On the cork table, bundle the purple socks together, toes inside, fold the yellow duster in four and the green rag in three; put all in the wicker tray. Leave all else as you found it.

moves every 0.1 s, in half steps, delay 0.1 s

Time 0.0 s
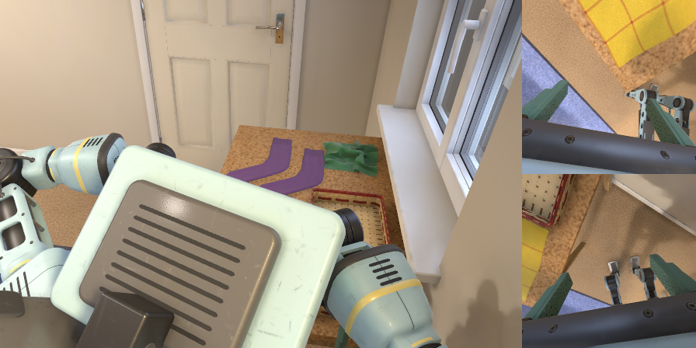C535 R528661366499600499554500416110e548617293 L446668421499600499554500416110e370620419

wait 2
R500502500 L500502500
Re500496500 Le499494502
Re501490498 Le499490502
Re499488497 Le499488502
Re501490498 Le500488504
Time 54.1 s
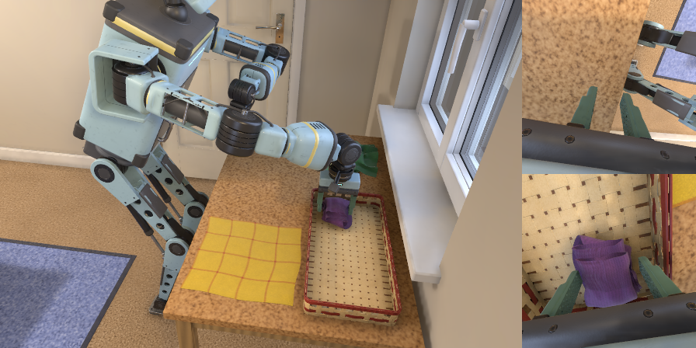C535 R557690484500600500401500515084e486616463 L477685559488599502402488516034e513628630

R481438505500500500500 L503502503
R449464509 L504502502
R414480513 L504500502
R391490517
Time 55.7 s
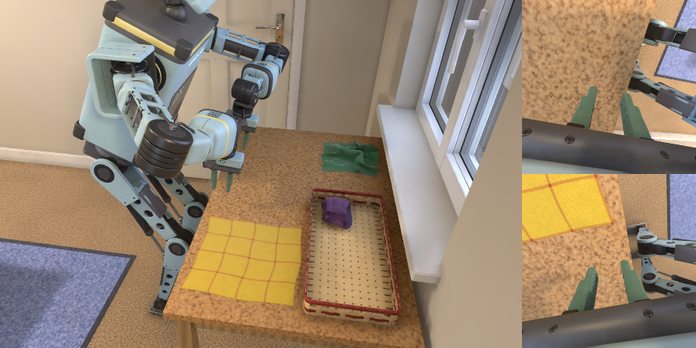C535 R470685497489599502402489515034e450607428 L480685561488599502402488516034e513628633

hold
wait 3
L498500499
hold
hold
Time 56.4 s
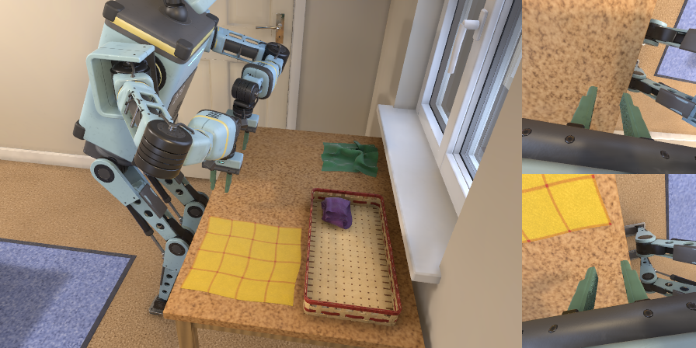C535 R470685497489599502402488515034e450607428 L480685561488599502402488516034e513628633

hold
B500499500
B500496500
R500500500 B500492500
B499488500
B499484500
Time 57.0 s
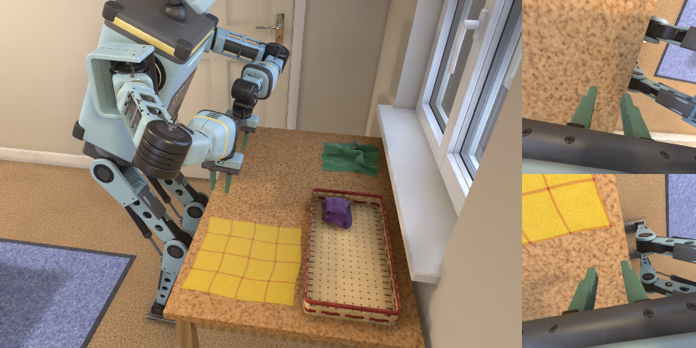C535 R469685496489599502402488515034e449607426 L480685560488599502402488516034e513628631

B499481500
B500478500
B500475501
B499471501
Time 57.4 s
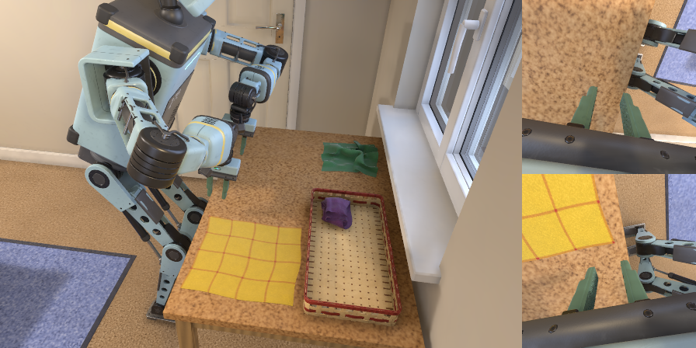C535 R468685488489599502402489515034e448607418 L478685551488599502402488516034e511628623

B498469500
B499467500
B499465500
B499464500
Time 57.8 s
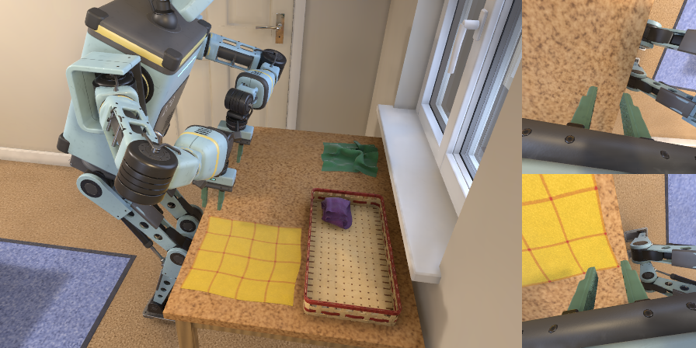C535 R465685475489599502402489515034e446607405 L475685538488599502402488515034e509628610

B499463500
B498463501
B498462501
B499462500
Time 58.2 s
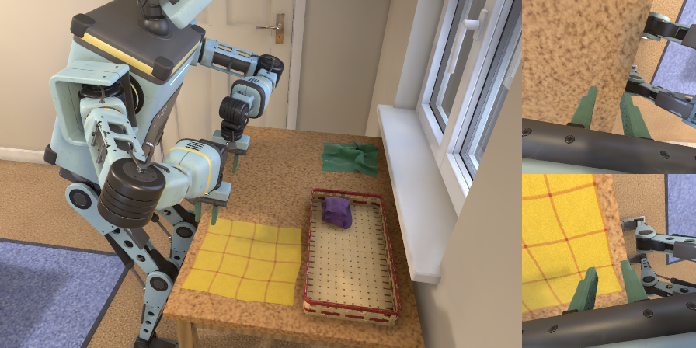C535 R463685459489599502402488515034e443607389 L473685522488599502402488515034e506628594

B499464500
B499465500
B499466501
B499467501
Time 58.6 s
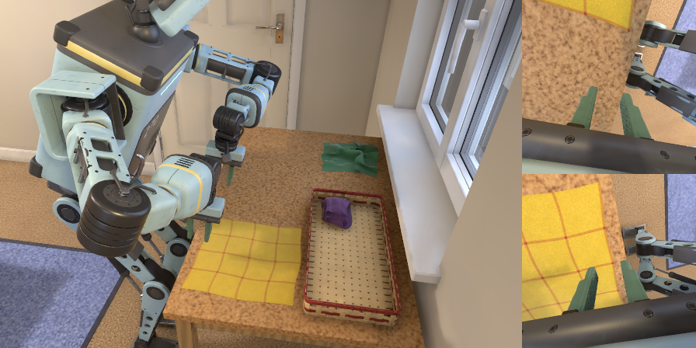C535 R460685442489599502402488515034e440607373 L470685506488599502402488515034e503628578

B499469500
B499473500
B499476500
B499479500
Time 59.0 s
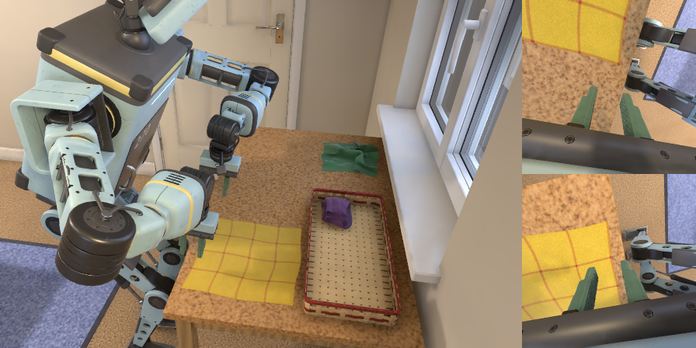C535 R457685429489599502402488515034e438607360 L467685492488599502402488515034e500628565

B499482500
B499485500
B500489500
B500493500
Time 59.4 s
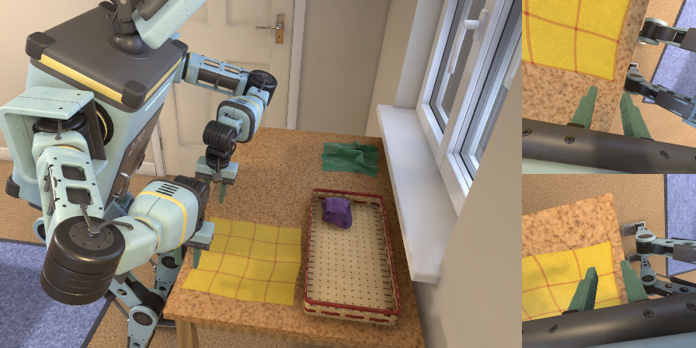C535 R456685421489599502402488515034e436607352 L466685484488599502402488515034e498628557

hold
hold
hold
R495544502498500495500 L494546498499500493500
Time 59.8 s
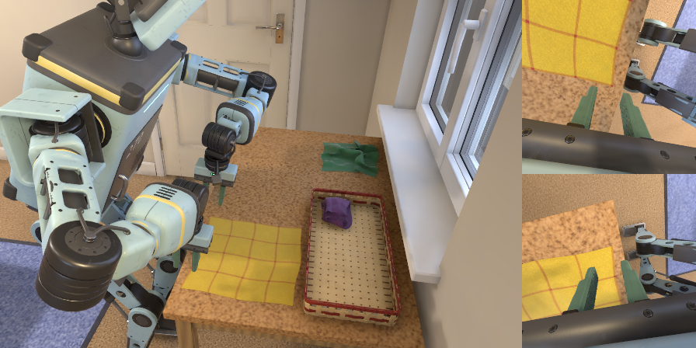C535 R455685419489599502402488515034e436607350 L465685483488599502402488515034e498628555

R492586503498502488500 L488588493499502487500
R493584501497502481500 L490584493497502481500
R498554499497500477500 L497554497496500479500
R499526502 L499528502497500486500
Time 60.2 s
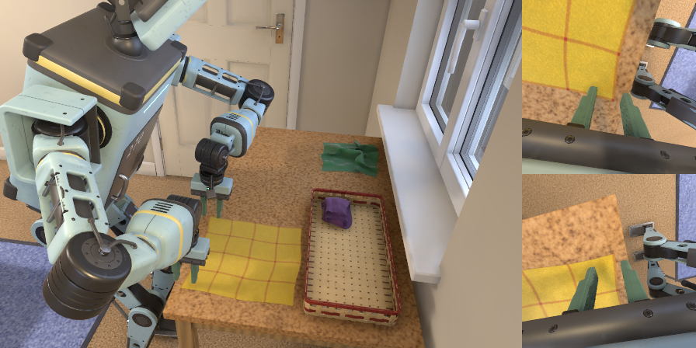C535 R454698419497600500401497516034e436615351 L464699482497600501401497516034e496635552

R499508502500500496500
hold
L500504500500500500500
hold
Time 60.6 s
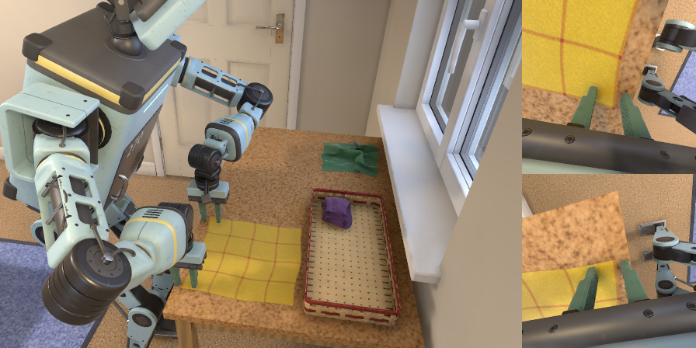C535 R454702420503600499401503516034e436617351 L464702482503600500401503516034e495636551

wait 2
R500502500 L502504501500498500500
R500504500500498500500
R500506500500500500500
R500506500500502500491 L500502500500502500491
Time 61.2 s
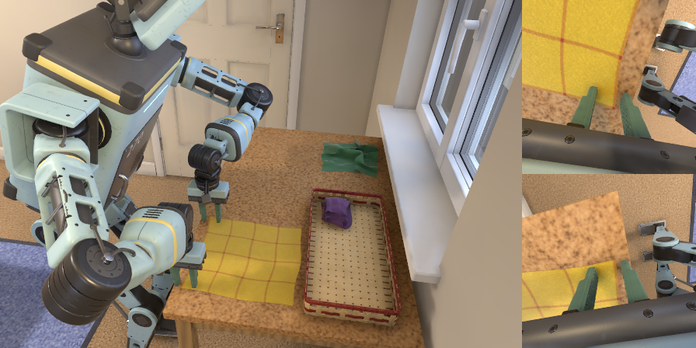C535 R454702420503600499401504515034e436617351 L464702482503600500401503516034e495636551

L500502500500500500500
R500506500500500500490 L502502501500498500483
L499502502500500500500
R498504499502500501491 L499504502500502500492
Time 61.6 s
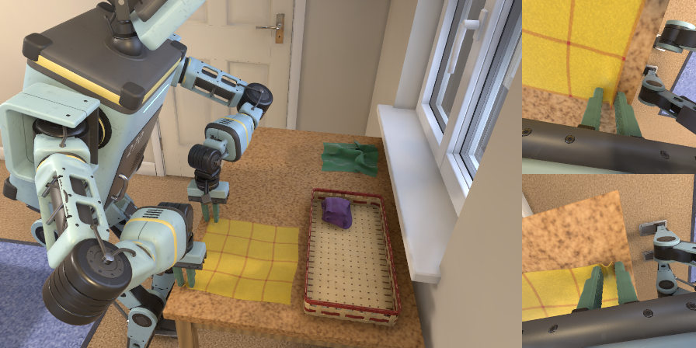C535 R455702420504600499401504516017e436618351 L464702482504600499401504516017e495636551

hold
R499506497499500502495 L499504502501498503495
hold
L499504502502500501500
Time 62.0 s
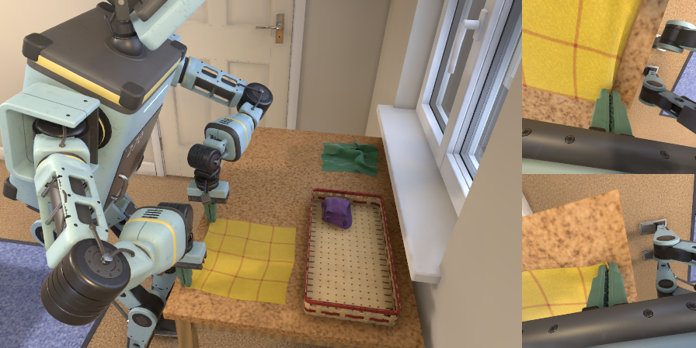C535 R455702420504600500401504516003e436617351 L464702482504600499401504516002e495636551

hold
hold
R523468492499502502500 L524466499
R547432487 L550428495501500503500
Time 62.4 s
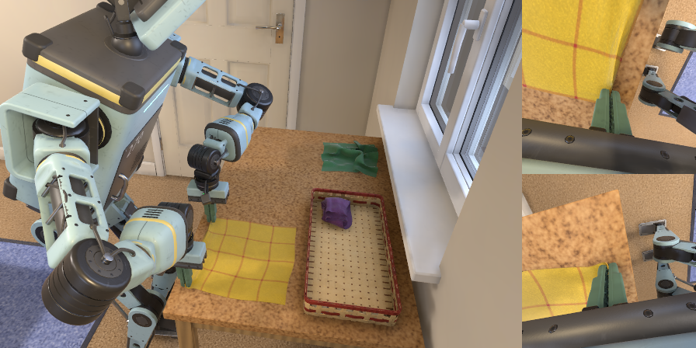C535 R455702420504600500401504516003e436617351 L464702482504600499401504516002e495637551

R563418485500500504500 L565414491500500504500
R570424484499500506500 L570422489501500507500
R580436482499500506500e521456507 L579436488501502507500
R587454480501500509500e532466516 L588452487501500509500
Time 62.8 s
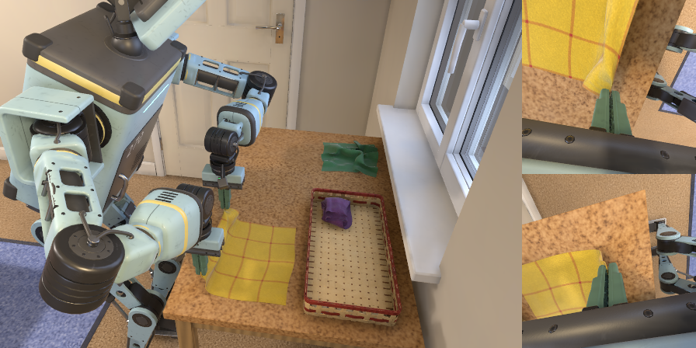C535 R467686417501600500401501516003e436608350 L477686480501600500401501516002e499626554

R594478479501500509500e539484521 L595476486502500510500
R596502478501500509500e548496529 L599502486502500510500
R592532478499500508500 L595534486503500508500
R586556478499500506500 L588556487502500505500
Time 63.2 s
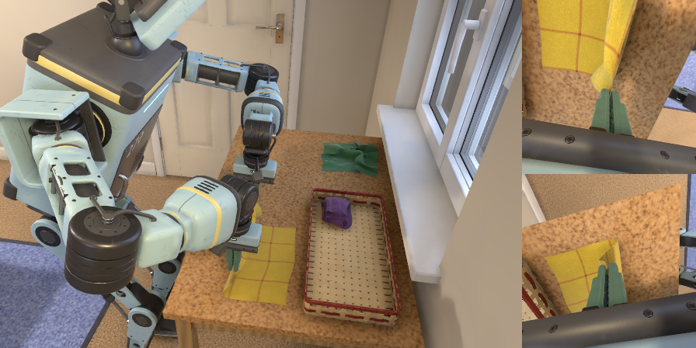C535 R487680413494600502402493516003e445603355 L497680476493600501402493516002e500620553

R574564479498500504500 L576564491
R564558482497500501500 L569558492502500501500
R557554483497500501500 L561554494502500501500
R553552483 L556550496
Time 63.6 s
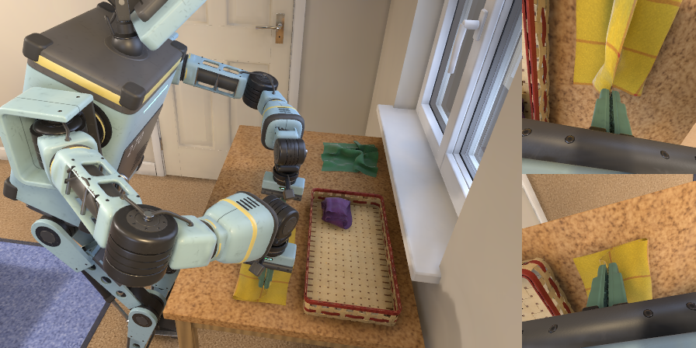C535 R504691410490599502402490516003e455609362 L514692473490599501402489517002e499625546

R539540486 L542540498e495508470
R527528488497500501522 L530528500503500499522
R515514491 L519514502
R504506495 L508504501
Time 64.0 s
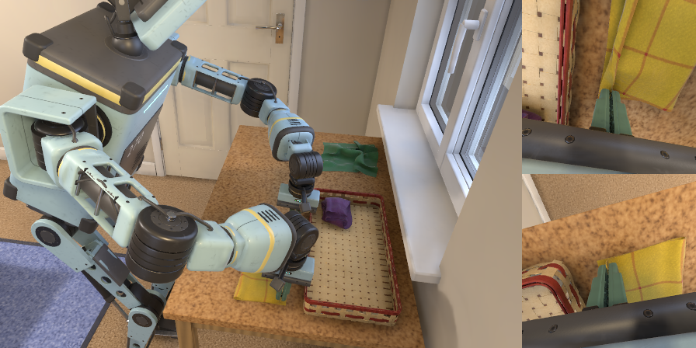C535 R514699408489599503402489516008e460614368 L524700472489599501402489516002e498628540

hold
hold
R500502500
hold
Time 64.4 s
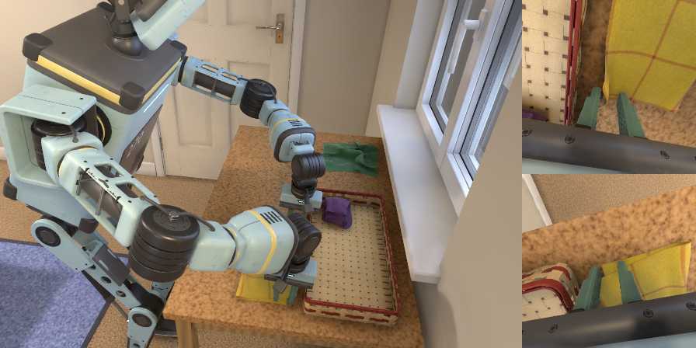C535 R514700407489599502402489516025e461615369 L525700472489599502402489516024e498628539

hold
R500500500
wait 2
R504474500 L506474501
R509446499499504497500 L510446502
R496434500498516495500e488458482 L508426523498500495500
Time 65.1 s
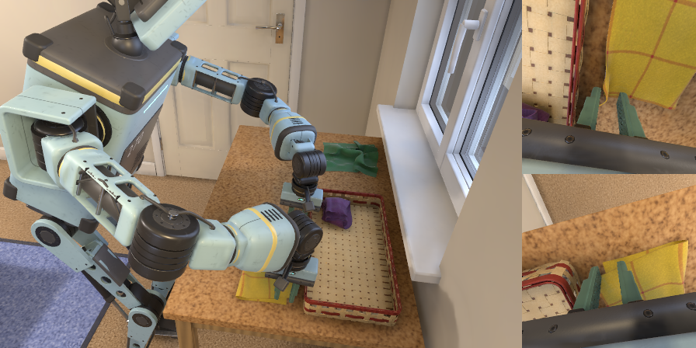C535 R515696407489599502402489517025e461614369 L526696472489599502402489516024e498627539

R477438503496532494500 L502422551499500493500
R468450508495550491500 L501434574499500493500
R466468509497562492500 L500458587499500493500e502472598
R466480507498568495500 L500476591498500495500e495476598
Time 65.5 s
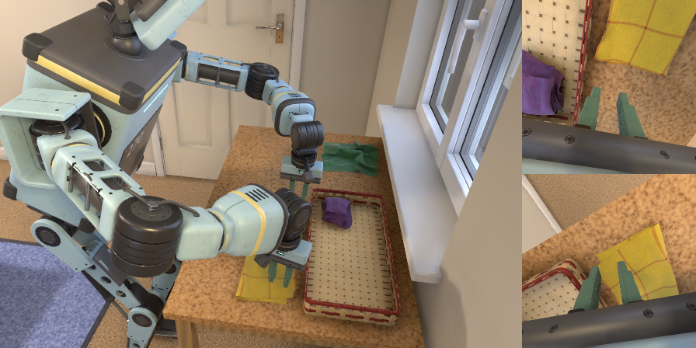C535 R510684408496600501411496544025e456606363 L526681484495600501402495516024e500619553

R466486507497570497503 L500484591500500496503e487486592
R468490508499572497500 L499488593e479492589
R472492505499574497503 L499490593499500497503e475490585
R473494506501578498500 L500492596
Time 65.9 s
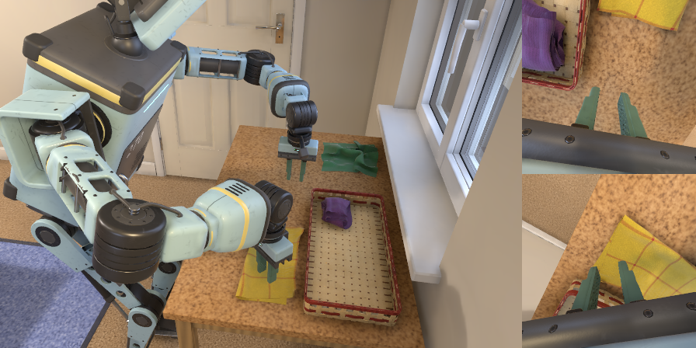C535 R503681410499600500446499584030e451604359 L526678505498600500401498516030e498615574

R476496505501578498504 L500496596501500498504
R478498506500580500500 L500498591
R481498503500574500500 L499498584
R488498502500546500500 L500498552
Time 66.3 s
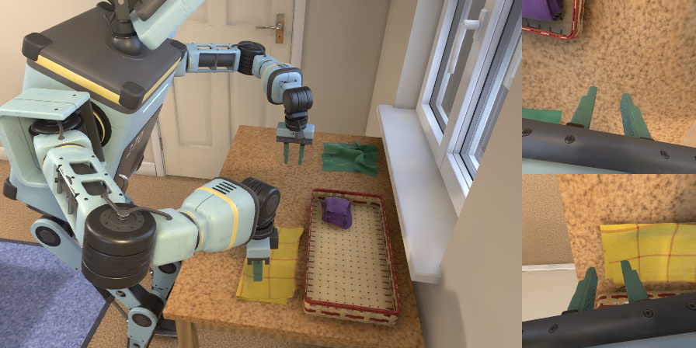C535 R498680411501600500503500600034e448604357 L526677526500600500401500516034e490614592

hold
hold
hold
hold
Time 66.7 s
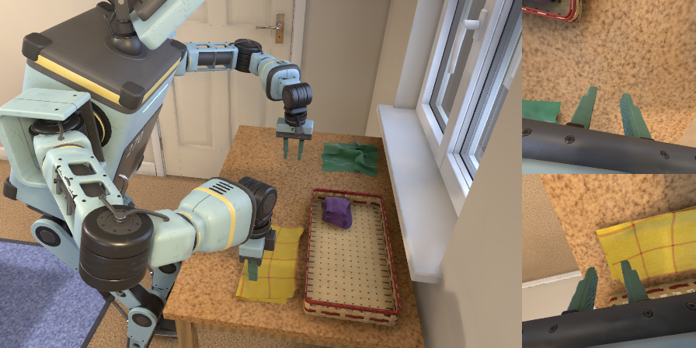C535 R497679411501600500516500599034e447605356 L526676530500600500401500516034e487614596

hold
R507544499e510512507
R512584497502500501500e515528511
R510586498
R505566498503500499500
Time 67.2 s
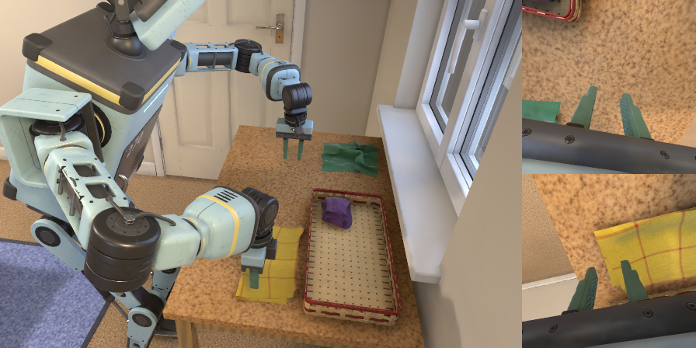C535 R498689411500600500516500599034e449608358 L526677530500600500401500516034e487614596

R502552501505500498500
R500538500506500501500
R500520500
R500506500501500498500
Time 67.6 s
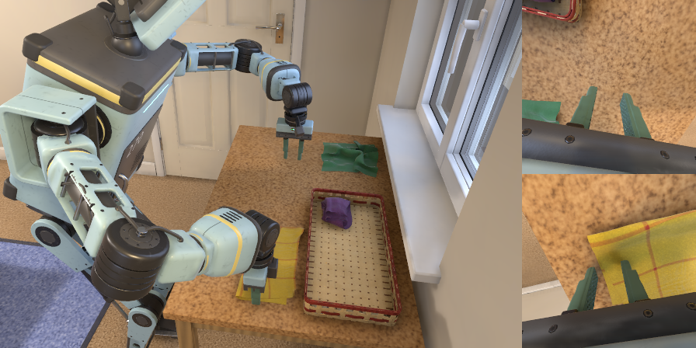C535 R499701410500600503516497599034e450614359 L526676530500600500401500516034e487614596

hold
hold
hold
R501502498500498500500
R500504500
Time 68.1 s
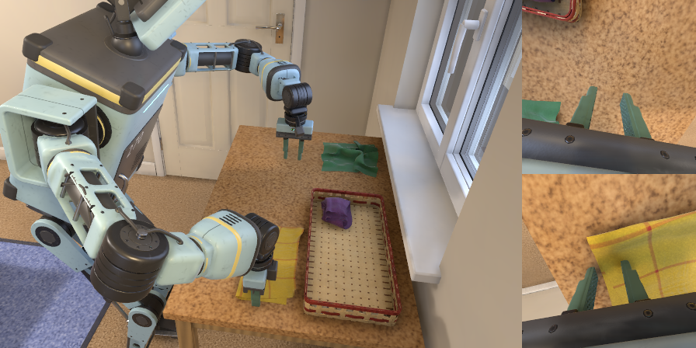C535 R499702411501600504516496599034e450614359 L526676530500600500401500516034e487614596

R500506500
R500508500499502502491
hold
R500506500500500500488
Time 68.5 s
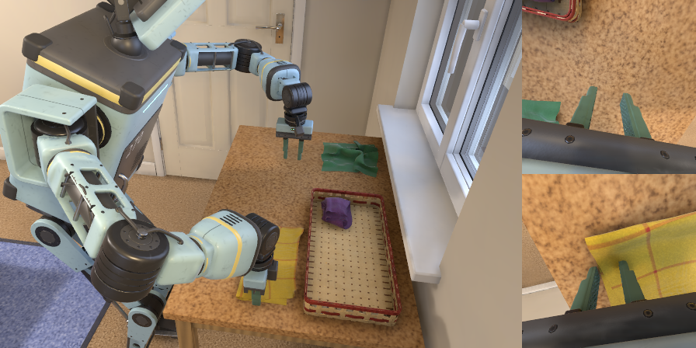C535 R499702411500600504516496599026e450615359 L526676530500600500401500516034e487614596

R500506500
R498508504500500500491
R498506504
R498506504499498502495
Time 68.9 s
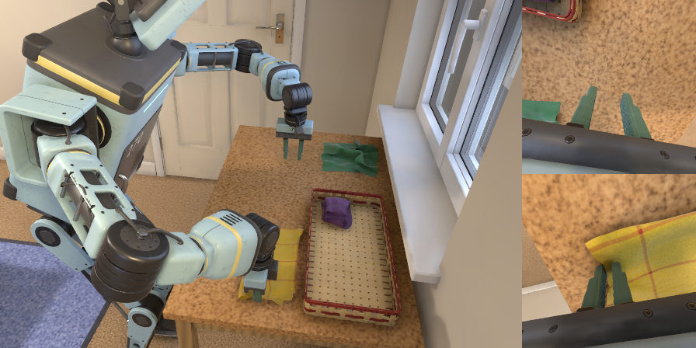C535 R499702411501600504516496599011e450615359 L526676530500600500401500516034e487614596

R498506504499500502495
R497508501
hold
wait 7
R503466523497500501500
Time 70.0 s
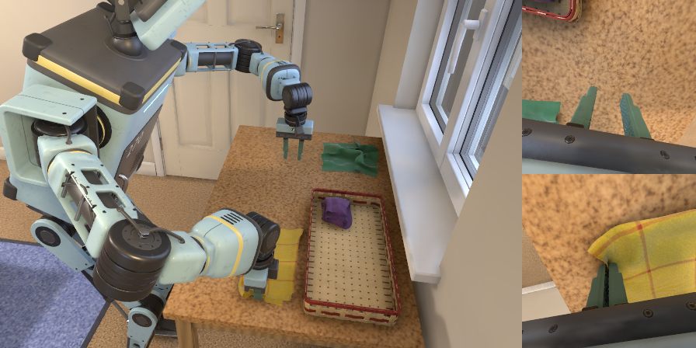C535 R499702411501600504516496599003e450615360 L526676530500600500401500516034e487614596

R506432548492500503500
R511418566488500503500
R511424572483500504500
R515436578477500503500e574462575
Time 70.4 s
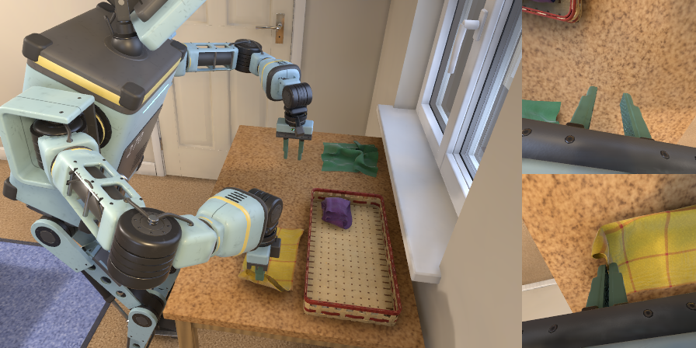C535 R501690420499600498516502599003e456610364 L526676530500600500401500516034e487614596

R516450585472500505500e583466601
R515474591469500506500e581482621
R516498596469500506500e573498635
R517530592471500507500
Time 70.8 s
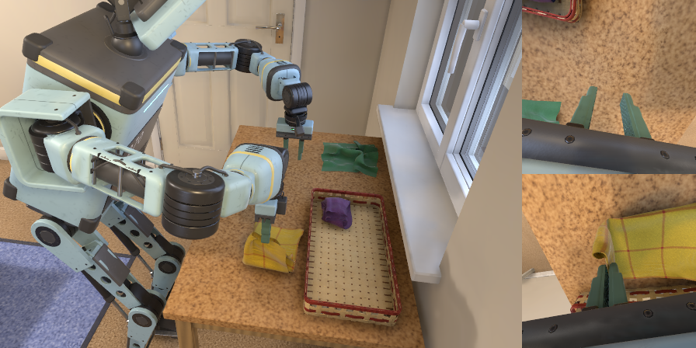C535 R504679439496598478515522596003e473604385 L526676530500600500401500516034e487613596

R516554585476500505500
R513558577484500502500
R512554568491500501500
R512550559494500499500
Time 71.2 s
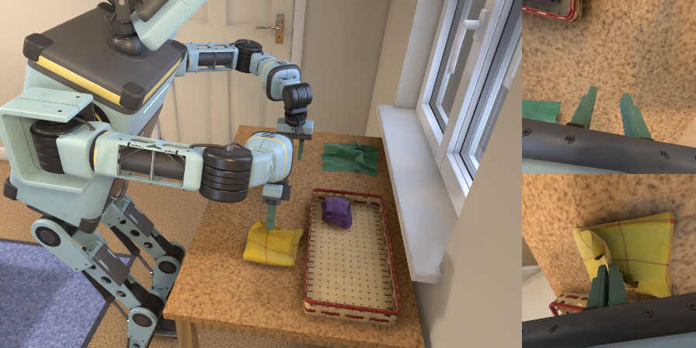C535 R507688458491592461514540590003e483611414 L526676530500600500401500516034e487614596

R510546554
R507536544498498499500
R506524531498498499513
R504510517
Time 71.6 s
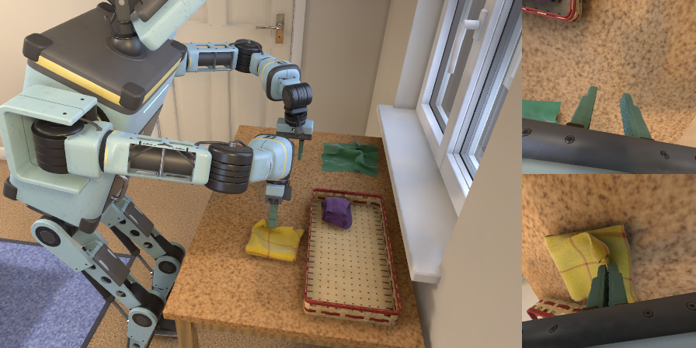C535 R509698470491590457514544589003e482619430 L526676530500600500401500516034e487614596

R501500507
R501498503
hold
hold
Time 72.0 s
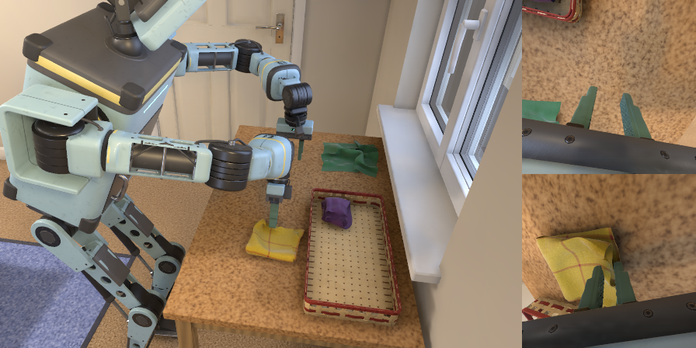C535 R510699472491590457514544589016e482620433 L526676530500600500401500516034e487614596

hold
R505486524500500500504
R508470543502498501500
R499456528517488501500 L497500497498500499500
R486448503536476502500 L495500491496500500500
